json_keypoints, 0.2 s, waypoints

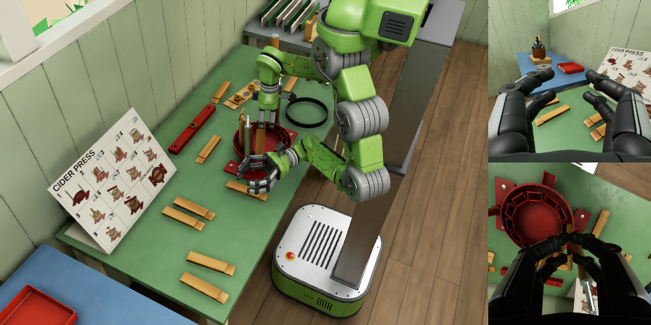R 308 105 243, 0 3 -100, -37 93 2, 0, tips 18 -6 146, 18 7 146, -18 10 147, -18 -10 147. L 251 376 255, 49 87 0, 87 -49 1, 43, tips 18 29 146, 18 -29 147, -18 -29 146, -18 29 146. Base. Camera -126 1119 1228, 31 -61 -73, -89 -46 0
{"right": {"points": [307.5, 102.0, 362.7, 311.5, 95.7, 242.6, 304.1, 114.3, 243.0], "thumb": [18.4, -6.5, 146.1], "index": [18.4, 6.6, 145.8], "middle": [-18.4, 10.2, 146.8], "ring": [-18.4, -10.2, 146.6]}, "left": {"points": [191.2, 271.6, 255.1, 277.8, 360.4, 255.8, 223.2, 391.4, 255.1], "thumb": [18.4, 29.5, 146.3], "index": [18.4, -29.2, 146.6], "middle": [-18.4, -28.9, 146.2], "ring": [-18.4, 29.4, 146.4]}, "base": [0.0, 0.0, 0.000]}

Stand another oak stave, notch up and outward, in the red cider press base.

{"right": {"points": [316.6, 91.7, 359.8, 319.0, 84.7, 239.6, 313.4, 103.8, 240.1], "thumb": [18.4, -3.7, 144.9], "index": [18.4, 3.1, 144.4], "middle": [-18.4, 5.4, 144.9], "ring": [-18.4, -4.8, 144.4]}, "left": {"points": [191.1, 271.8, 255.2, 277.8, 360.5, 255.8, 223.2, 391.6, 255.0], "thumb": [18.4, 28.9, 146.3], "index": [18.4, -29.3, 146.5], "middle": [-18.4, -29.7, 146.1], "ring": [-18.4, 28.9, 146.3]}}
